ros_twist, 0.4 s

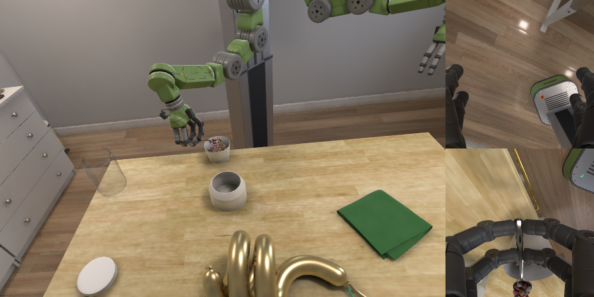R 175 -615 64, 23 9 -97, -36 93 1, 4, tips 18 -11 130, 18 9 131, -18 9 130, -18 -9 131. L 668 207 136, 11 -8 -99, -37 -93 4, 126, tips 18 74 147, 18 -74 147, -18 -74 147, -18 74 147. Camera 843 -1006 644, -61 47 -63, 69 72 -13

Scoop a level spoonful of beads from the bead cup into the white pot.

right_twist: {linear: {x: 0.114, y: -0.094, z: 0.045}, angular: {x: 0.00, y: -0.01, z: 0.23}}
right_gripper: {position: 0.000}
right_thumb: {thumb_x: 0.000, thumb_y: 0.000, thumb_z: 0.000}
right_index: {index_x: 0.000, index_y: 0.000, index_z: 0.000}
right_middle: {middle_x: 0.000, middle_y: 0.000, middle_z: 0.000}
right_ring: {ring_x: 0.000, ring_y: 0.000, ring_z: 0.000}
left_twist: {linear: {x: 0.000, y: -0.001, z: 0.000}, angular: {x: 0.00, y: 0.00, z: 0.00}}
left_gripper: {position: 0.126}
left_thumb: {thumb_x: 0.000, thumb_y: 0.000, thumb_z: 0.000}
left_index: {index_x: 0.000, index_y: 0.000, index_z: 0.000}
left_middle: {middle_x: 0.000, middle_y: 0.000, middle_z: 0.000}
left_ring: {ring_x: 0.000, ring_y: 0.000, ring_z: 0.000}
